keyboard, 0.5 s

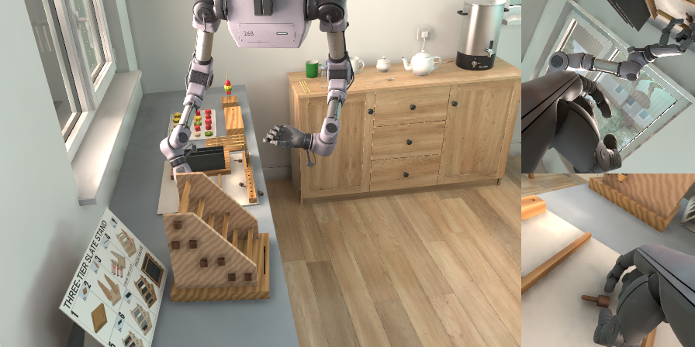R -321 1067 1712, 25 96 12, 27 6 -96, 12, tips 16 27 108, 22 63 109, 5 43 74, -11 40 66, -27 37 60. L -21 813 1651, -78 -30 -55, 58 -2 -81, 11, tips 15 -28 108, 22 -65 110, 5 -43 74, -11 -40 66, -27 -38 59. Base. Camera 1083, -3 50 87, 100 6 0

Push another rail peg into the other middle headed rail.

R> d2 f6 w1 x1 thumb 0 2 0 index 0 1 0 little 0 0 -1
